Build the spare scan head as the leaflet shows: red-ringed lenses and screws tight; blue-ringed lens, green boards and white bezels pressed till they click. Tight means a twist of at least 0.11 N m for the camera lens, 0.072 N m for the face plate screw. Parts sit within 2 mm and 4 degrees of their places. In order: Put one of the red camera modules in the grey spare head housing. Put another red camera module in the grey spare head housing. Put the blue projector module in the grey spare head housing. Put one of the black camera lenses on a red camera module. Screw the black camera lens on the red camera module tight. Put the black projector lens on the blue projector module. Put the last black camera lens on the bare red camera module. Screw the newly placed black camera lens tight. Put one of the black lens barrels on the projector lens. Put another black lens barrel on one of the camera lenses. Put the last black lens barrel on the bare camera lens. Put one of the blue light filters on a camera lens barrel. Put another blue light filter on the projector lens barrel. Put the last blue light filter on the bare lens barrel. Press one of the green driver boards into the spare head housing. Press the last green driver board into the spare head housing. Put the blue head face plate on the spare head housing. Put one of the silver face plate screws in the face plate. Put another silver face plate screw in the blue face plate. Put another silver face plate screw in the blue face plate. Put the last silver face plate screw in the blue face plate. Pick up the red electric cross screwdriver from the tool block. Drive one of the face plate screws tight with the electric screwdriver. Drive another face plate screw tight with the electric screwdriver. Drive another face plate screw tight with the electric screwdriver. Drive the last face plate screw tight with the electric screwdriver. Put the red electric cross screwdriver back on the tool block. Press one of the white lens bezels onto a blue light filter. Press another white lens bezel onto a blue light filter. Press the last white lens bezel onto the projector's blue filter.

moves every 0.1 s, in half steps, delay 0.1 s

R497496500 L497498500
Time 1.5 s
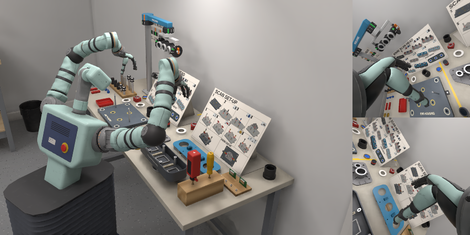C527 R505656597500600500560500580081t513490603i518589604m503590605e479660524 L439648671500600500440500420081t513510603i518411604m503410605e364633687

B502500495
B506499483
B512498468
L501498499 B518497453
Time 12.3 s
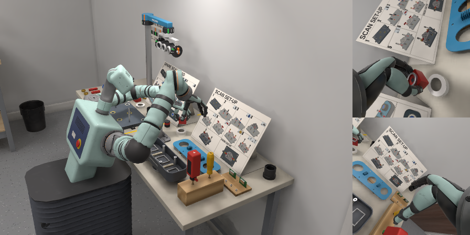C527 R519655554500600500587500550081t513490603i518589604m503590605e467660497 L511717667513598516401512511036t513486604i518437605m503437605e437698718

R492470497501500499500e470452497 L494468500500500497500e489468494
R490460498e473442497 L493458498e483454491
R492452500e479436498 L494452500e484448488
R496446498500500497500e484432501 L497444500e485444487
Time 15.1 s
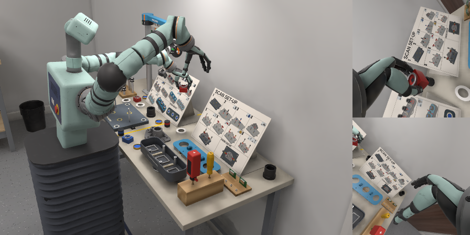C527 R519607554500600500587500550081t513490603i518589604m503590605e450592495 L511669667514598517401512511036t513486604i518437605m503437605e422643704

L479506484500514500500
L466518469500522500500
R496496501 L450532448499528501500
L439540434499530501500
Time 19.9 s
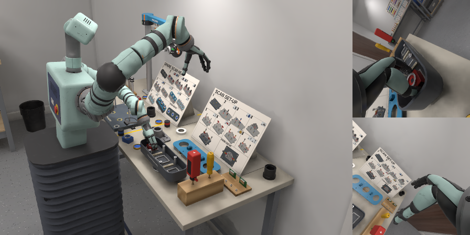C527 R519607554500600500587500550081t513490603i518589604m503590605e450592495 L471723605520598499450511586036t512486604i516438605m504437605e417680691

Lt500501500i499499500m500499499
L499500501t500501500i500498500m500498500
L499500501499502501500t500502500i500498500m500498500
Lt500504500i500496500m500496500
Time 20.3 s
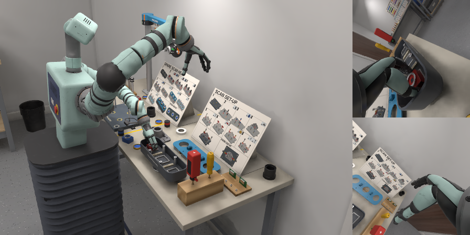C527 R519607554500600500587500550081t513490603i518589604m503590605e450592495 L472723605520598499450511586041t512489605i516435605m504435605e417680690

Lt500509499i500492500m500492500
Li501494500m500494500
Lt501508499
Lt501508500i501499500
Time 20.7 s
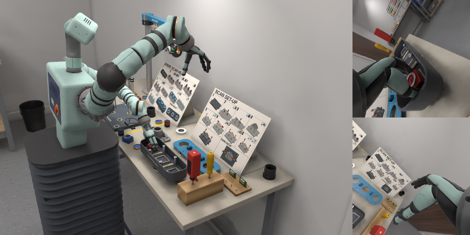C527 R519607554500600500587500550081t513490603i518589604m503590605e450592495 L472723605519598498451511586050t512491604i516429605m504428605e417680690

hold
Lt501507500m499500500
hold
L494494503t501506499
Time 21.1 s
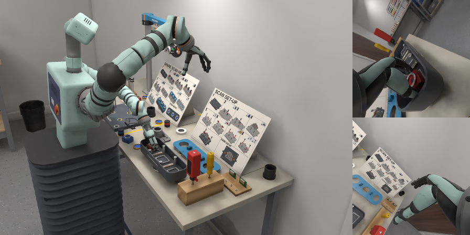C527 R519607554500600500587500550081t513490603i518589604m503590605e450592495 L472724605519598498451511587054t512494605i517428605m504428605e417680690

L494478503
L494454505
L490436525500496500500
L486428550500494500500t500504499
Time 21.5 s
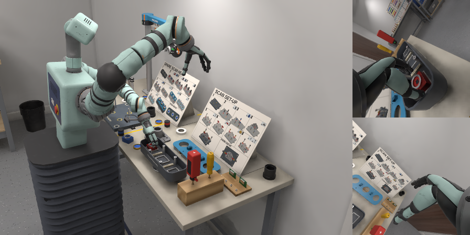C527 R519607554500600500587500550081t513490603i518589604m503590605e450592495 L471717606519598499451511586055t513496604i517428605m503428605e418677692

L484444577500484500500t500503500
L480464594500472503500t500498500
L477480602500468506500t499496500
L477490605500468506500t499496500
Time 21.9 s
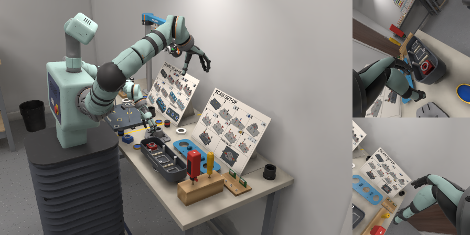C527 R519607554500600500587500550081t513490603i518589604m503590605e450592495 L468707624518598501438511578057t513497604i517428605m503428605e412670704

L475494607498468504500
L477496608500468503500
L477498608501468504500
L475500607500470506500
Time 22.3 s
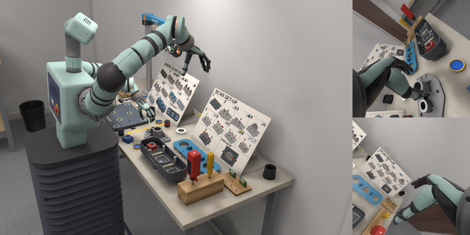C527 R519607554500600500587500550081t513490603i518589604m503590605e450592495 L462706647515599504421509560054t512494604i517428605m503428605e394665717

L475500607498470504500
L478498607500468503500
L478498607500466503500
L477498605498466504500
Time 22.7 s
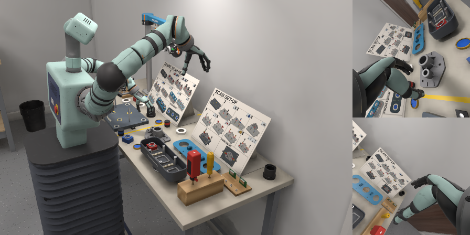C527 R519607554500600500587500550081t513490603i518589604m503590605e450592495 L457706671510599506408507539054t512494604i517428605m503428605e376658724

L477498605498466504500
L477498605497466503500
L477498605499466501500
L478498607500466503500
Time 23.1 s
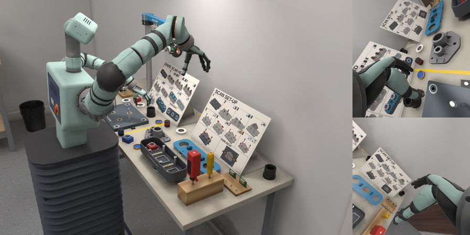C527 R519607554500600500587500550081t513490603i518589604m503590605e450592495 L452706695506600506401506514054t512494604i517428605m503428605e362650726

L478498607497468503500
L477498605497468503500
L476498604499468501500
L478498604499470501500
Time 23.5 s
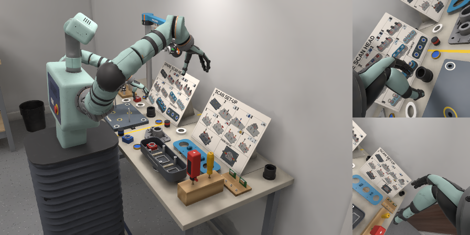C527 R519607554500600500587500550081t513490603i518589604m503590605e450592495 L447707719503600504401503488054t512494604i517428605m503428605e353643726

L478500604499470501500
L477502605499470501500
L477504605499470501500
L477506605497468500500
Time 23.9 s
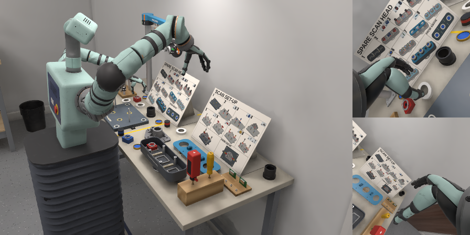C527 R519607554500600500587500550081t513490603i518589604m503590605e450592495 L442707743501600503406502466054t512494604i517428605m503428605e350640725

L478512604497466500500
L480518600499466501500
L482532584499476501500
L484544563500488500500
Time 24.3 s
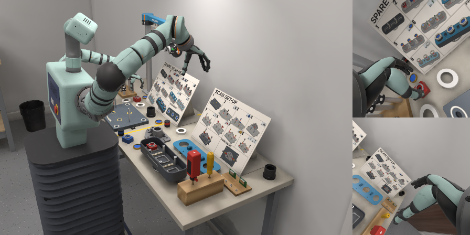C527 R519607554500600500587500550081t513490603i518589604m503590605e450592495 L437711765500600499417500444054t512494604i517428605m503428605e352643725

L491544535
L497540511
L500524500
hold
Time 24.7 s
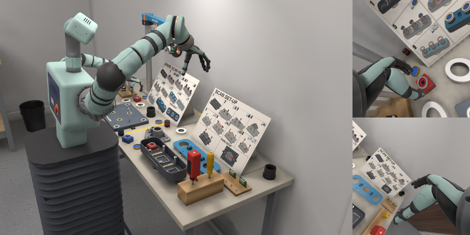C527 R519607555500600500587500550081t513490603i518589604m503590605e450592495 L435721772500600499419500441054t512494604i517428605m503428605e356650725

hold
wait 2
L500498497
hold
L500496497
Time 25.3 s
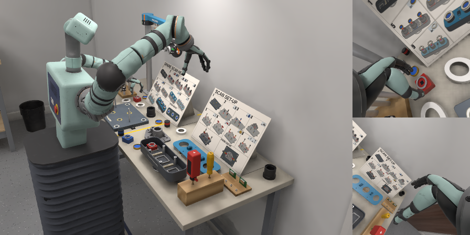C527 R519607554500600500587500550081t513490603i518589604m503590605e450592495 L435721772500600500419500441054t512494604i517428605m503428605e356651725

L500496497
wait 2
L500512500t500503500i501496500m500497500
L500528500501500501500
L500536500
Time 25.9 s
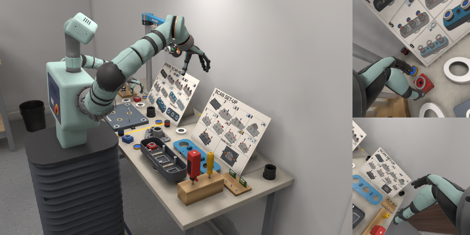C527 R518607554500600500587500550081t513490603i518589604m503590605e450592495 L436724772500600500419500441056t512495604i518426605m503426605e357652725

L500538500i500499500
L499530499
L497516497
L499506499
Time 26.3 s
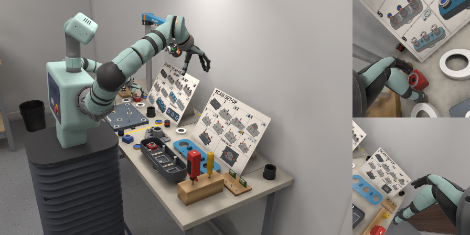C527 R519607555500600500587500550081t513490603i518589604m503590605e450592495 L436732772500600500419500441060t512497604i518424605m503425605e359657725

hold
L499496499
hold
Lt500495500i500503500m500503500
Lt500493500i500505500m500505500
Li500505500
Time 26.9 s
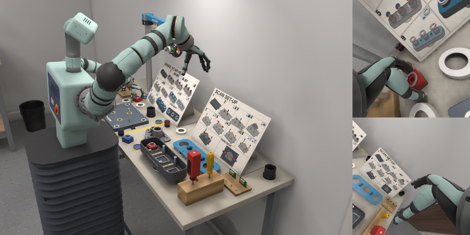C527 R519607554500600500587500550081t513490603i518589604m503590605e450592495 L436732772500600500419500441059t512496604i518425605m503425605e360658724

Lt500494500i500505500m500505500
Lt500495500i500505500m500505500
Li500505500m500505500
Lt500496500i500505500m500505500
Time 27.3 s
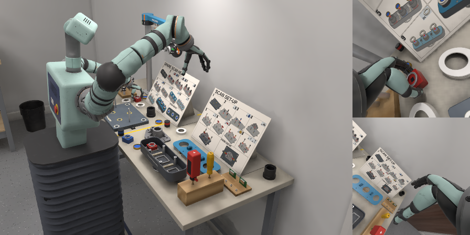C527 R519607554500600500587500550081t513490603i518589604m503590605e450592495 L436732772500600500419500441045t512488604i518431605m503431605e360658724

Li500505500m500505500
Lt500501500i500505500m501500500
Lt501495500i500503500m500501500
Lt501484498i500508499m500504499
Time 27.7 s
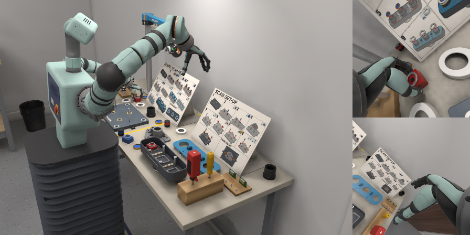C527 R519607554500600500587500550081t513490603i518589604m503590605e450592495 L436732772500600500419500441040t512488604i518436605m503435605e360658724

Lt502473494i499514497m500508498
Lt502473493i499516496m500509498
Lt502472492i499519495m500511497
hold
